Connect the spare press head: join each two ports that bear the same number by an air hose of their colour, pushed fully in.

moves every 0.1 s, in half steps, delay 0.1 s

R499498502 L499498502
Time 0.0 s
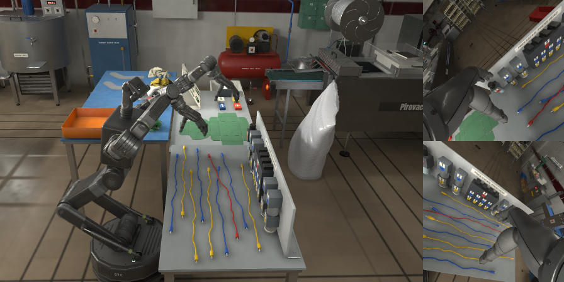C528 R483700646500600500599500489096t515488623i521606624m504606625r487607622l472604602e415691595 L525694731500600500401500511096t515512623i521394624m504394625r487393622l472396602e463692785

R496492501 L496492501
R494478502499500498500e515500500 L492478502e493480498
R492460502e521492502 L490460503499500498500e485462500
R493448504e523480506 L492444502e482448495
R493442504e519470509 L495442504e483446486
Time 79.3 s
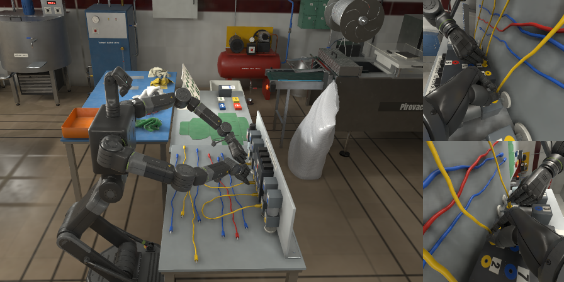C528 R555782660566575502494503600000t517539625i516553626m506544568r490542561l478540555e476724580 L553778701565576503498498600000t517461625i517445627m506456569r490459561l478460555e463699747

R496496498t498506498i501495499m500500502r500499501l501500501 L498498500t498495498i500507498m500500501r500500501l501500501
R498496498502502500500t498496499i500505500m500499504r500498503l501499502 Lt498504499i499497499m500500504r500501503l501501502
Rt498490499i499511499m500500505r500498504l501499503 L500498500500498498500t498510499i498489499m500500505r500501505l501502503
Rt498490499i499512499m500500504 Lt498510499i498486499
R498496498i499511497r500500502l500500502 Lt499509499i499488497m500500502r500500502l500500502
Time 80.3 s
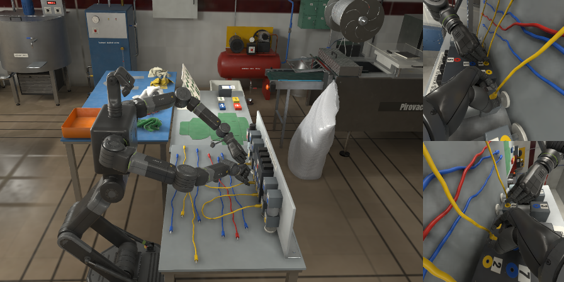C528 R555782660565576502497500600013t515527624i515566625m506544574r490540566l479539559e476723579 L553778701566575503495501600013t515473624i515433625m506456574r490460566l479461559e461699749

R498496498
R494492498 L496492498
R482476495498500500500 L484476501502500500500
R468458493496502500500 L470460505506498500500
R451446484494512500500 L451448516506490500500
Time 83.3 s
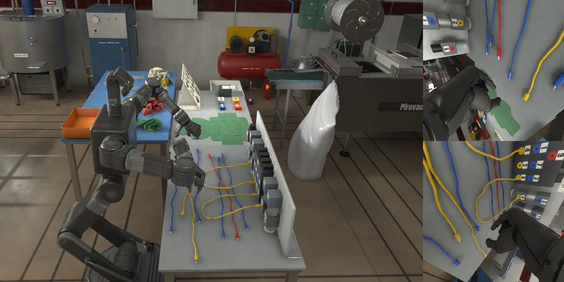C528 R484766614485567428593535513013t515527624i516566625m506544574r490540566l479539559e476709569 L475767757481569570408463512012t515472624i515434626m506456574r490460566l478461560e414698783

R436560457494532500500e504492508 L438556545506472496500
R457554472496520492500e505494518 L461550526505484488500
R481538487501510488500e505494520 L480536509503492488500e484518503
R492524496500504490500e505494518 L492522502502498492500
R498510498e505486514 L498510500500500494500
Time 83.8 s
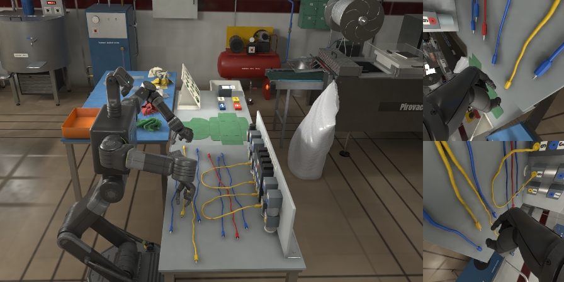C528 R472779607474566430595531494013t515527624i516566625m506544574r490540566l479539559e477706572 L463780766473568568406468495012t515472624i515434626m506456574r490460566l478461560e406705785

R500504498e503484512 L502502498500500496500
Re502488508
hold
hold
hold
R500498498
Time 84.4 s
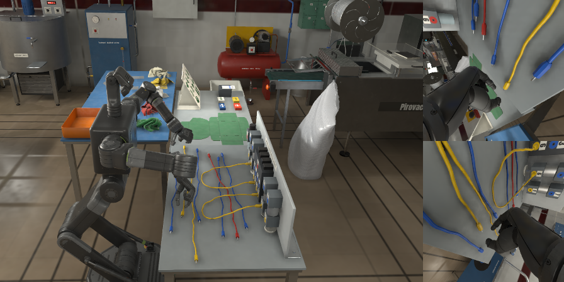C528 R472780607474566430595530494013t515527624i516566625m506544574r490540566l479539559e477704573 L464780766474569568405469495012t515472624i515434626m506456574r490460566l478461560e406705785

hold
R502500498
L500498498
R502500496
hold
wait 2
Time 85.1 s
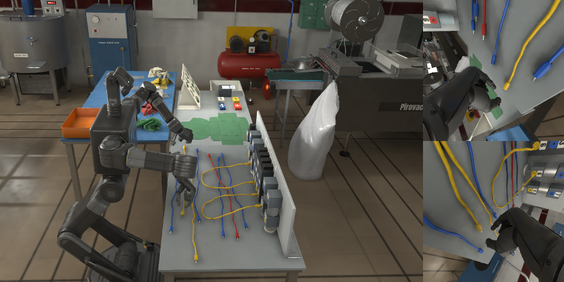C528 R472780606474566430595530494013t515527624i516566625m506544574r490540566l479539559e477704573 L464780765474569568405469495012t515472624i515434626m506456574r490460566l478461560e406705785

R498504500500500494500e504496510 L500502500500500494500
R498508500503500486500e505490518 L500508500501500488500
R496516500503498480500e507490530 L498514500503500480500
R496520498501498474500e508492538 L498518498503502474500
R496528498501500472500e506512542 L498526498501502470500
R496530498501500472500e504528536 L498530498501500470500e494516500
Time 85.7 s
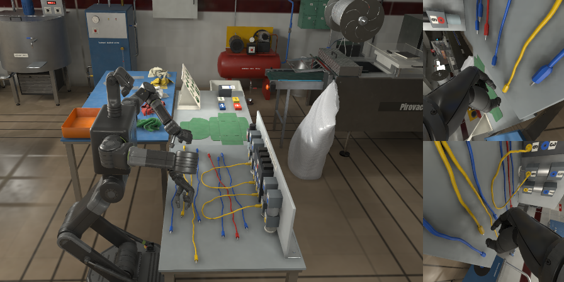C528 R472784606486570430599515495013t515527624i516566625m506544574r490540566l479539559e479703581 L464784766485571569401484495012t515472624i515434626m506456574r490460566l478461560e404707785

R496532498501500476500e503534528 L498528498501500476500e500518500
R498528498501498484500 L498526498501500484500e504516498
R498522498500500490500 L500518498500502490500e504510498
R500514498 L500514498e504508498
R500508498 L500506498e500504500
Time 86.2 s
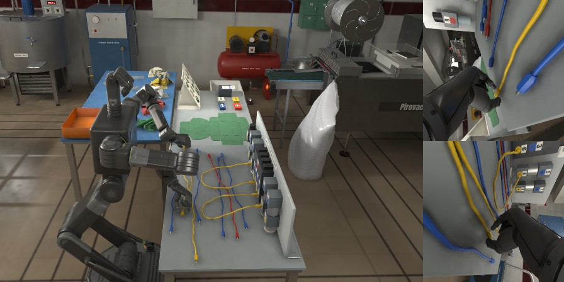C528 R472791606497572431600500495013t515527624i516566625m506544574r490540566l479539559e479710585 L464791766497572569400500495012t515472624i515434626m506456574r490460566l478461560e405710785

Le500502500
Rt501501500
Rt501503500i500499500 Lt500498500i500503500
Rt501505500i500496500 Lt500496500i500505500
Rt501505500 Li501506500
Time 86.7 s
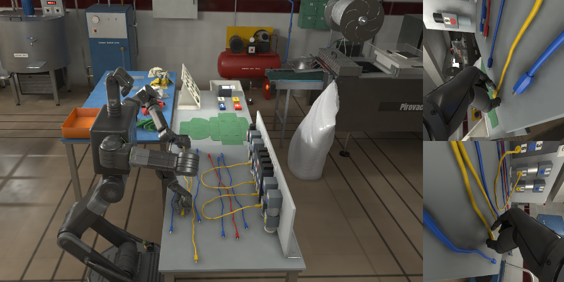C528 R472791606497572431600499495012t514528624i515565625m506544574r490540566l479539559e479710585 L464791766497572569400500496011t514472624i515434626m506456574r490460566l478461560e405711785

Rt501505500i500496500 Lt501496500i501507500
Rt501505500i501495500 Lt500496500i501508499
Rt501505500i501495500 Lt500496500i501508499
Rt501505500i501494500 Lt501500500i501506499
Rt501505500i501493500 Lt501488496i502515495m500500499r500499499l501499499
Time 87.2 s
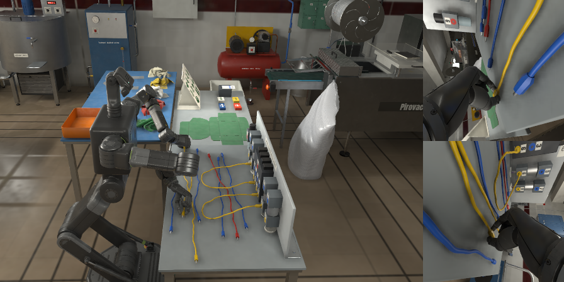C528 R472791606497572431600499495004t514534625i515563626m506544574r490540566l479539559e479710586 L465791766497572569400500496004t515467625i515440626m506456574r490460566l478461560e405710785

Rt501507498i501491498 Lt503476490i505526488m500500497r500500497l501500497
Rt503519493i504479492m500500497r500500498l500501498 Lt504467484i507533482
Rt504530486i506469484r500500497l501500497 Lt504468485m500500497r500500497l501500497
Rt504532484i507466482m500500497 Li507533482m500500497r500500497l501500497
Rt504532484i507464481m500500497r500500497l501501497 Lm500500497r500500497
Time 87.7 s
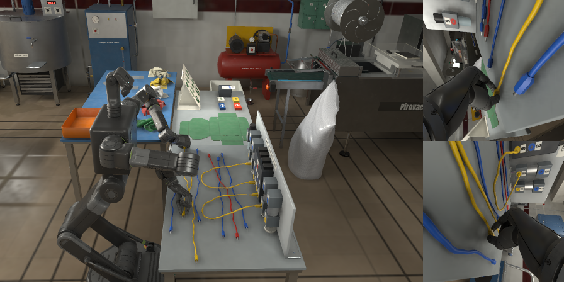C528 R473791606497572431600499495000t515538624i516561626m507544572r490540564l479539557e479710585 L465791766497572570400500496001t515465624i516442626m506456571r490460563l479461556e405710785

Ri507465482m500500497r500500497l501500497 Lm500500497r500500497l500500498
Rm500500497 Lm500500497r500500497l500500498
Rm500500497r500500497l500500498
Lm500500497r500499498l500499498
Rm500500497r500501497l500501498
R498494500500500506500 L500494498500500506500
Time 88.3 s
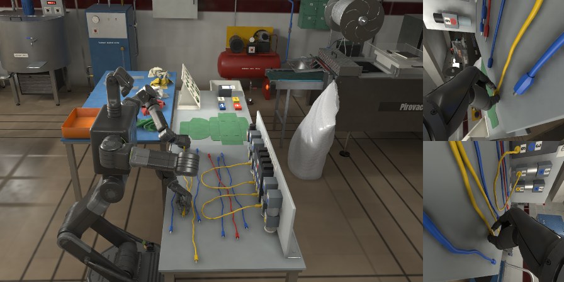C528 R473791606497572431600499495000t514538624i515561626m507544567r491540559l479540553e479710586 L465791766497572569400500496001t515465624i516442626m506456566r491460558l479461553e405710785

R502480502499498514500m500500497 L502480496499500512500m500499497r499499499l500499499
R508460504501498522500t504529486i506468484m500500497r499501498l500501499 L508460494501502522500t503471487i506530485
R514442507501496530500t503521492i505475490 L512444491501504532500t502479492i504523490r499499498l500499499
R524430511500490536500t502514495i503481493m500501498l500501499 L523434485498508536500t502486495i503516494m500500499l500499499
R535424518500482534500r500501499l500501499 L533428481496514536500r500499499
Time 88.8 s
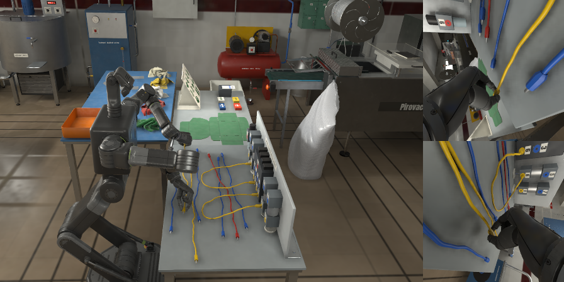C528 R474783608487570430599516497000t514537624i515561626m507544563r490542556l479541551e479699579 L466783765486570570402483497002t515465624i517442626m507455562r490459556l478459551e405708785

R549424526503474526500e487426477 L549426474495522528500r500498499e512490501
R561430531505466514500t502516494r500501499 L563428469495530518500t502485495e530482495
R567444531506462502500t502518494i504480493 L570440465494534506500t503481493i503520492
R565458527508462494500t502521492i504476491m500500501 L576450467492536494500t503478492i503523490
R563466525511464488500t503524490i505473488 L570464467491536488500t504475490i504526488
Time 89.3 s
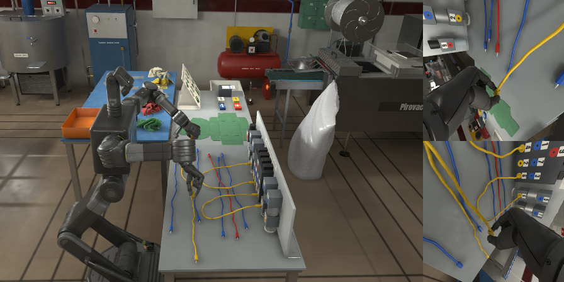C528 R486767614492570429593530520002t515537624i516561626m507545562r490543556l478542550e476686575 L479768759488571570407467517002t515466624i517442626m507455562r490457555l478458551e410704784

R561474525511464484500t504527488i504471486 L565474471491534484500t504472488i502529485
R559482525511464482500t505530486i505468484e491484484 L563480471491534482500t506470486i503532483
R557486525511464482500t506533483i507466482 L563482473491534482500t506468485
R557488525511464484500 L561486473491534484500
R557492525511462486500 L561490471491536484500i506533483
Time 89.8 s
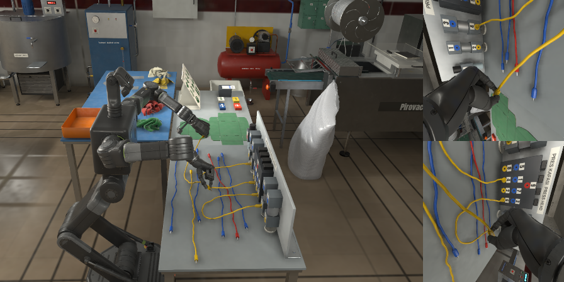C528 R505761622525575439584515553001t514537624i516560626m507545563r490543555l478542550e473682569 L499761751521576562415483549001t514465624i516442626m507455562r490457555l478458551e412704784

R555498522510462490500t506533484 L559494469491536486500
R553502524508462490500 L557496469493538488500
R551504524508460492500e495510478 L557498471492538490500e526494493
R549508526506460494500e495508480 L555504470494538494500
R549512526506460496500e497516482 L553508468494538496500
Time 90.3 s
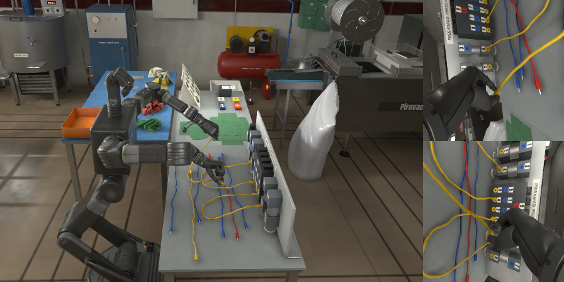C528 R518761629547576455565505576001t514537624i516560626m507545563r490543555l478542550e472684563 L514761743544576548432494573001t514465624i516442626m507455562r490457555l478458551e415704783

R547520526506460498500e500522490 L550514466494540498500
R545522526506460500500e502518496 L550516466496540498500t507468485
R543524524504462500500e506512502 L547516468498538498500e549500480
R543526526502460500500 L547518468498538500500t507475490i505526488e549522478
R545532526502460502500 L549526468498538502500t505483494i503518493m500499499r500499499l500499499e551548474
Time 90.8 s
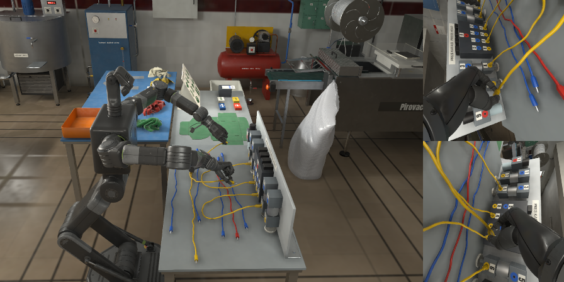C528 R532767638561576479532501595001t514537624i516560626m507545563r490543555l478542550e473688563 L529765734559577526462498593001t515465624i516442626m507455562r490457555l478458551e429703778

R553532528504462502500 L557526469498538502500t504485495i503516494e554560466
R565542527504462502500 L568534467498538502500t502484494m500500501e568564451
R569546525502464502500 L569538469498536500500t501480492i503521491m500501501r500500501l500501501e577564439
R561538519502474500500 L563534477498526498500t501476491i503524489e565548441
R546524510502486500500 L544524490500512498500e546532454
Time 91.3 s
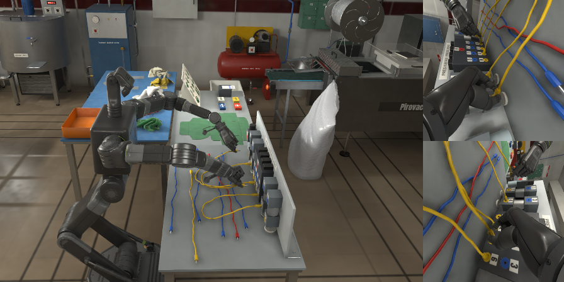C528 R548778645563578500500500600001t514537624i516560626m507545563r490543555l478542550e478692577 L545774726562578505493500600002t518466624i517442626m507455562r490456555l478458550e445717766

R526514503t505530486i506469484 L524512495500504498500t501485495i501516493
R512504501t505525490i505474488m500500499r500501500 L510504496i500517493
R502500498t504516494i503482493 L504500498l501500500
Rt504516495 L502498500502500500500i502516494
R500498498t503517494i503483494
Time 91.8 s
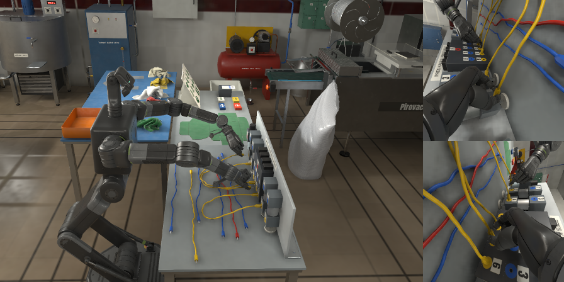C528 R554781647563578503496500600002t516536624i516560626m507545562r490543556l478542550e479695582 L551778725563578502496500600002t517466624i516442626m507455562r490456556l478458551e449720762

Rt502517494
hold
hold
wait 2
R496496498 L496496498
hold
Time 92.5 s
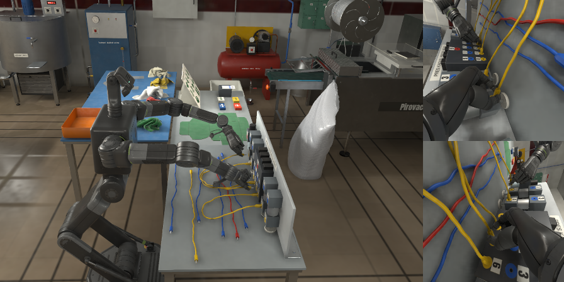C528 R554781647563578503496500600002t516536625i516560626m507545562r490543556l478542550e479695582 L551778726563578503496500600002t517466624i516442626m507455562r490456556l478458551e449720762

hold
Lt500485495
hold
hold
hold
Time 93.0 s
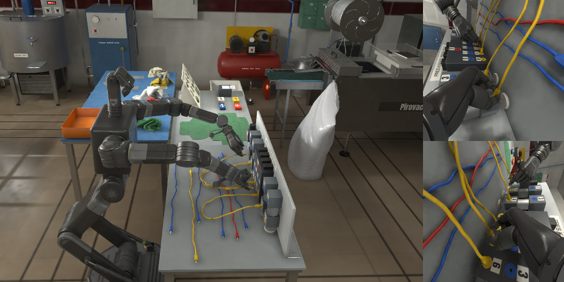C528 R554781647563578503496500600002t516536625i516560626m507545562r490543556l478542550e479695582 L551778726563578503496500600002t516466624i516442626m507455562r490456556l478458551e449720762

R504502496500496494500 L506498496500510496500
R510506494500494490500 L514500497500518492500
R514506493500496492500t501517494m500500501 L516500497500516494500
R512500495 L512500499
R510496498 L510496498
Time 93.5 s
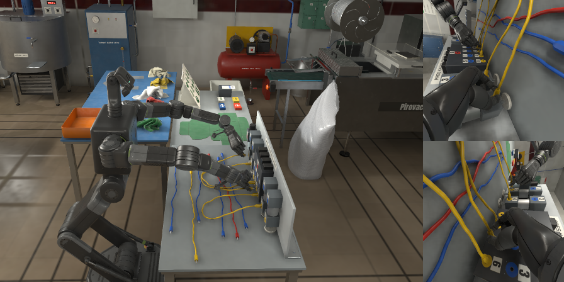C528 R557782646566575504494500600002t515536625i516560626m507545563r490543556l478542550e479699581 L554778725565576497505500600002t516466624i516442626m507455562r490456556l478458551e452723758

R508498498 L510496498
R512498497500498498500 L512496499500502498500
R516498495500496498500 L514496501500504498500t500483494i503518493
R520498493500496498500t500520493i503479492 L518496501t500480492i504521491
R522498493t500524491i504476490e501510512 L520496501500502498500t500477491i505525489
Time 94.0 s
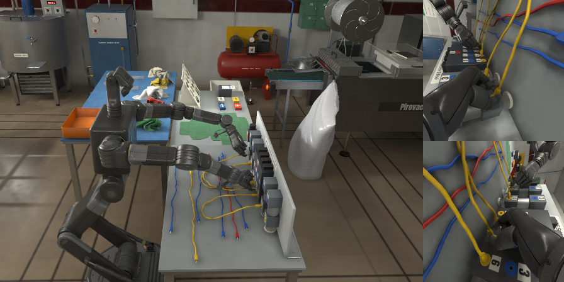C528 R558782646567574506491500600002t517536625i516560626m507545563r490543556l478542550e479700583 L556778726566575495507500600002t517466624i516442626m507455562r490456556l478458551e454723755

Rt500527489i505473488e502510506 Lt500474489i505528487
R512496495500500500500t501529487i506470486 Lt500472487i504531484
Rt501532485i506467483 Lt501469485i507533482
Rt501533484i506466482
hold
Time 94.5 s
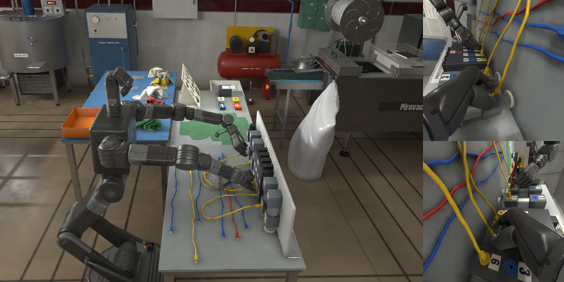C528 R560782646566575507490500600001t517537624i516560626m507545563r490543556l478542550e479701584 L557778726566575495508500600001t518464624i516442626m507455562r490456556l478458551e456723752

R506498494t500518493i503481493 L506498498t500484494i503518493
R500498496500500498500t500499500i499500500 L500498498500500500500t500501500i501500500
R498498498i500501500 L498498500t500501500i500499500
R498498498500500500500t500498500i500501500 Lt500501500i500499500
Ri500502500 L498498498t500502500i500499500
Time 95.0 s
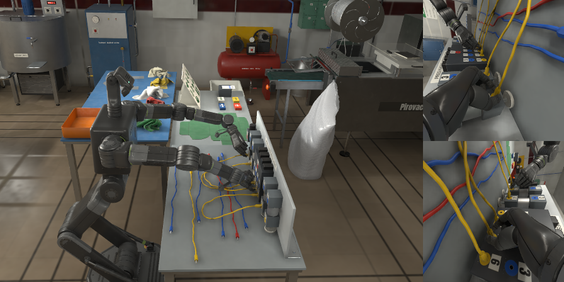C528 R560782646566574507490500599004t517535625i516562626m507545563r490543556l478542550e479700583 L557778726566575494509500600004t518466624i516440626m507455562r490456556l478458551e456723753

Rt500498500i500502500 Lt500502500i500498500
Rt499495500i499504499m500498503r500498504l500499503 Lt500504500i500497500
Ri499502499m500499503 Lt500503500
Rt498497500i499500500m499499507r500498507l501498506 Lt499501500i500497499m500501504r500502503l500501503
R490500500500502500500i500499500r500500504l500499503 L488500497502496500500t498500500i499499499r500501503
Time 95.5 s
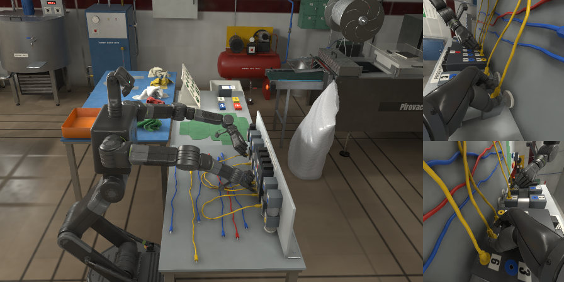C528 R560782646566575507490500600010t516530625i515565626m507544566r490541560l478541554e479700583 L557778726566575495508500600009t518470624i516436626m507455563r490457556l478459551e455723753

R474502499500506500500r500500504 L472504497500488500500m500501508r500502506l501502506
R464502500500508502500t499501500i500497500m500500505r500499503l500499504 L462506498500484502500t498500500i500502499m500500509r500502508l501502507
R466500500500508502500i500498500m500499504r500499503l501499503 L464502496500484500500t499494499i501508498m500500506r500502505l501501505e466488541
R478500501500506500500m500500502 L476500495500488500500t499500500i500501500m499500504r500501504l500500503
Rt500501500m500500501r500500501l500500501 Lt500494499i500505499m499500500r499500500l500500499
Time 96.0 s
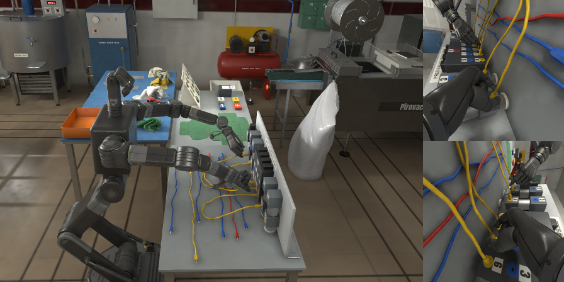C528 R554782646566575503495500600008t515530625i515563626m506543573r490540565l479539559e478699579 L551779726566575502498499600005t515468623i516440624m507456573r490460565l479461559e448722761

Rl500500501 Lt500502501i500497501m500500501r500500501l500500501
Lt500497500i500502500l501500500
Rt500506500i500494500 Lt500502501i500498501m500500501
Lt500497501i500502501
Rt500506500i501493500 Lt500497501i500502501
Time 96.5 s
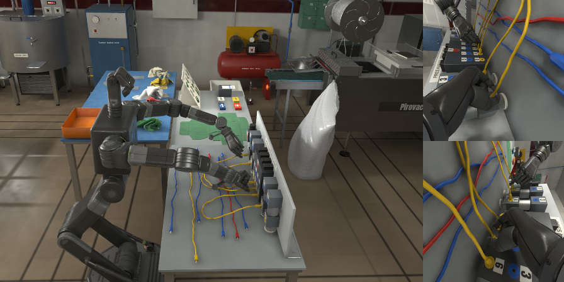C528 R553783646566575503496500600002t515535625i516559626m506543574r490540566l479539560e478699578 L550780726565576502497500600004t515467624i516439625m506457574r490460566l479461559e447722763

Rt500506500i501493500 Lt500495500i500504500
Rt500505500i501493500 Lt500494500i501506500
Rt500506500i501493499 Lt500494500i501506500
Rt500509499 Li501505500
Rt500508498i501493498 Lt500493499i501507499
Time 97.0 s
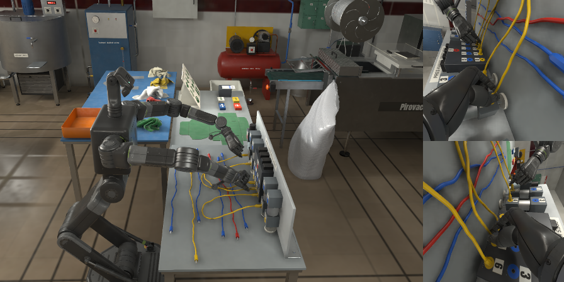C528 R553783646566575503496500600000t515538626i516556627m506543574r490540566l479539560e478699578 L550779726565576502497500600000t515462625i516444626m506457574r490460566l479461559e447722763

Rt501514495i502485495m500500498r500500498l500500498 Lt500494499i501508498
Rt502519492i504478492m500500497r500500497l501500497 Lt500494498i501506498
Rt502521491i504476490m500500497 Lt501486495i502513495m500500498r500500499l500500499
Ri504477491m500500497r500500497l501501497 Lt501480493i503519493m500500497r500500497l500500497
Rm500500497r500500497 Lt501478492i503521492m500500497
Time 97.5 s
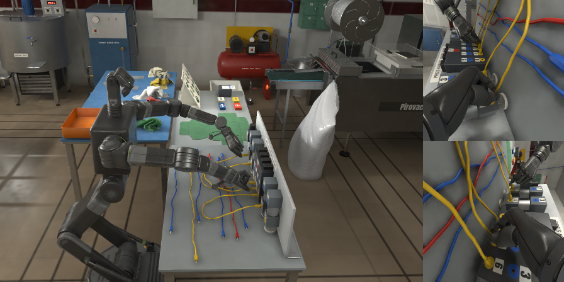C528 R553783646566575503496500600000t515538625i516554626m506543571r490540563l479539557e478699578 L550779726565576502497500600000t516461625i517445626m506456573r490460565l479461559e447722763

Rm500500497l500500498 Lt501479492m500500497r500500497
R500498496m500500497r500500497l500500498 L500496500m500500497r500500497l501499498
R506494496498500500500m500500497l500500498 L506492500m500500497l501499498
R514492495496498500500m500500497r500501497l500501498 L514490499504502498500m500500497r500500497l501499498
R524492493494494500500m500500497l500501498 L522490499506506498500m500500497r500500497l500500498
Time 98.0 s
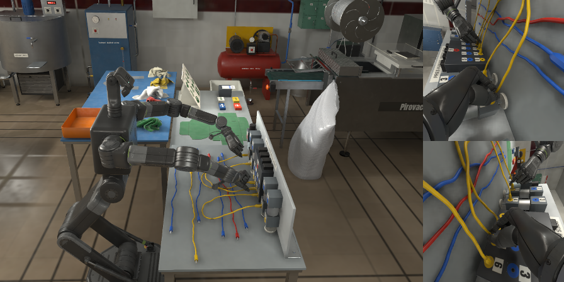C528 R554782646566575502496501600000t516537626i517553626m506543566r491540559l479540553e478699578 L551779726565576502497500600000t515461626i517446626m506456568r490460561l479460555e448721762

R532492491492494498500m500501498 L530490501508506498500m500500497l500500498
R540492492492494496500t500520493i502482493m500501498r499501499l500501499e505502532 L536492500506506496500m500500497r500499497l500500498
R540494492t499514496i501488496m500501500r499502499e503508520 L536494500504504496500l500499498
Rt499513496i500490496m500500502r499501501l500500501e502508510 L534498498m500499498
R530498491m500500504r500500502l500499502 Lr499499499
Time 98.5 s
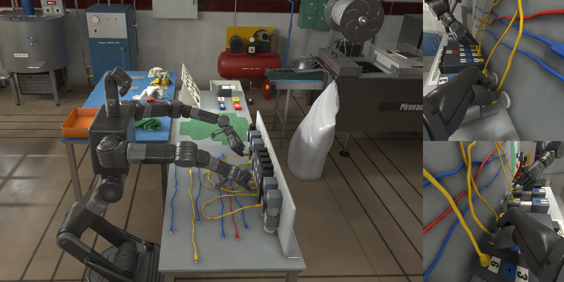C528 R556782646566575502490505599000t517537626i518553626m506544564r490542557l478541552e479698585 L553778726565576502502495600000t516461625i518446626m506456564r491459557l479459552e452722757

R530496491498502496500t500514496i501488496r500499503 Ll500499499
Rt500516495i502487495 Lr499498499
Rt500517495i502486495
Rt500518494i502485494m500500499r500501499
R530498491500504496500t500518494i502483494m500500498l501501499 L524496499
R520498493504506498500t500519493i502482493r500501498 L518496499496494496500
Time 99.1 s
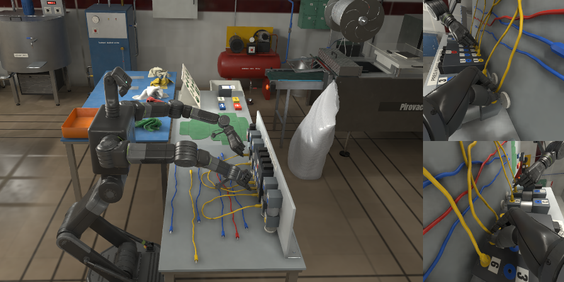C528 R556782646566575502490506599000t517538625i518553626m506544567r490542559l478540554e479698586 L553778726565576502502495600000t516461625i518446626m506455563r490457556l478458551e453722757

R508500494508510498500t500520493i502480492m500500498 L508496498494490498500
R502502498510510498500t500521492i502479491r500500498l500501499 L502498498492490500500
R496502500508508500500t499518494i500483493 L498498498492492500500
R498498498t500512496i501489496m500500502r500500501l500500501 Lt500486495i501513495m500500502r500501502l500501501
Rt500499498i500502499m500500506l501498503 L502496498t500500498i499499498m500501507r500501503l501502505
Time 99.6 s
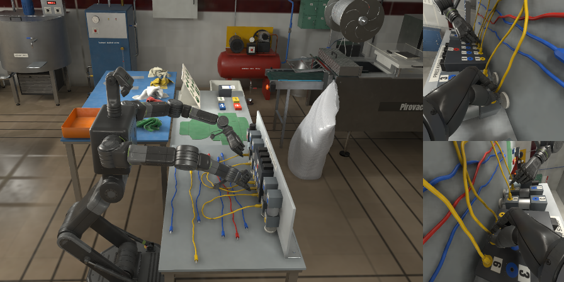C528 R555782646565576502496500600000t515538625i516554626m506544565r490542557l478542552e479699580 L552779726565576502496500600000t516461625i517446626m506455563r490457556l478458551e449722761

Rt500491499i499511499m500500506r500498507l501498506 Lt499510499i498489499m500501509r500502508l501503506
Rt500489499i499513499m500500506r500499504l500499503 Lt499512499i498487499m500500506r500501505l501502507
Rt500489500i499512499m500499504 Lt499512500i498487500m500499503
Rt499495500i499505500m500499503r500500502l500500502 Lt500505500i499494500m500500502r500500502
Rt500499500m500500502l500500502 Li500499500m500500502r500500502
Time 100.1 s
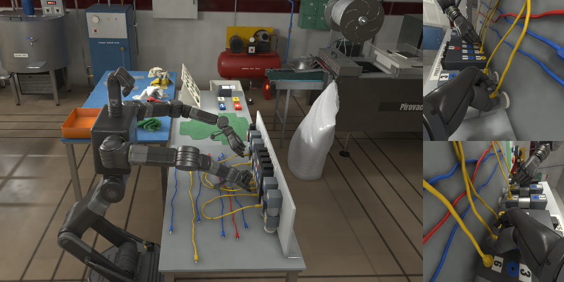C528 R556782646565576502497500600013t515527624i515566625m506544573r490541562l478540556e479699579 L553779726565576502496500600013t514472624i515434625m506456572r490459563l479461559e449722761

Ri500499500m500500501 Lr500500502l500500501
Ri500499500r500500502l500500501 Lm500500501r500500502
R498496500
L498496496r500501501
R496494498l501499501 L496492498
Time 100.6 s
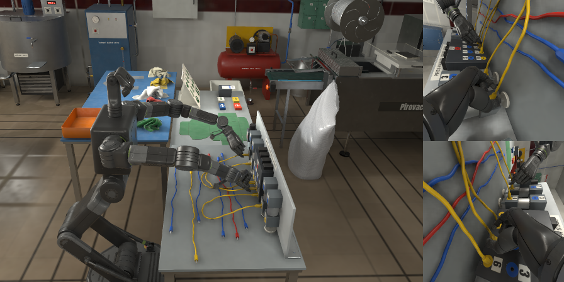C528 R555782646565576502496500600013t515527624i515567625m506543574r490541565l478540559e479699579 L552778726565576502496500600013t515473624i515434625m506456574r490459565l478461560e449722761

R486480495498500500500 L484476499502500500500
R474462491496500498500 L472458501506498500500
R461442478494508498500 L458442504508486500500e466442543
R453436466492520498500 L450438506508472500500e458424546
R456438458494530500500 L452446506506464498500e462418538
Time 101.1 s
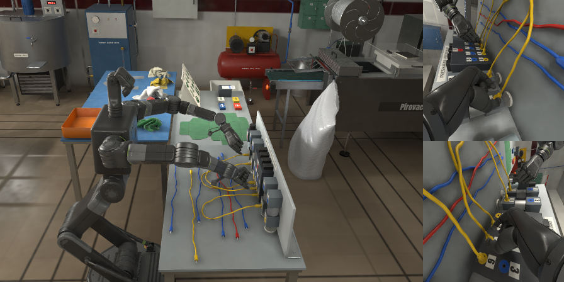C528 R551776645566575499498502600013t515528624i515566625m506543574r490541566l479539560e477691576 L548772726565576507493497600013t515473624i515434625m506456574r490460566l478461560e445716767

R462454458496534500500e479444477 L460462506504462498500e471432525
R470468459498534498500 L468476507500462500500e479452515
R474476461500534498500 L474482505500462500500e479478513
R476480461500534498500e489498469 L476484505500462498500
R478480461500534498500e491510468 L478484507500460498500
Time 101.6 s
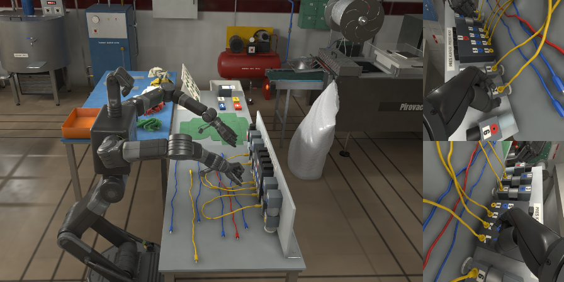C528 R541764633564574477529505596013t515528624i515566625m506543574r490541566l479539560e472679566 L537763729559575531459494591013t515473624i515434625m506456574r490460566l478461560e436701774

R480482461500534498500e494522466 L480484509500460498500
R482486459500536498500e493522468 L480490509500460498500
R484488457500536498500e495528472 L482490509500460496500
R488490457500536498500e497526478 L482492509500460496500
R490494456500536498500e499520486 L484494509500460498500
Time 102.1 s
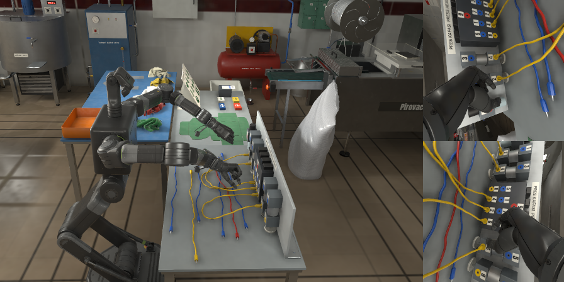C528 R537761622555573459556504583013t515528624i515566625m506543574r490541566l479539560e470685558 L532760733546574549431496572013t515473624i515434625m506456574r490460566l478461560e435704775

R492494456500536498500 L483496511502460498500
R496498454500536498500 L485500511502460498500
R500500452500534498500 L485500511502460496500
R504504448500534498500 L487504511500460498500
R508508446500536498500 L489506514500460498500
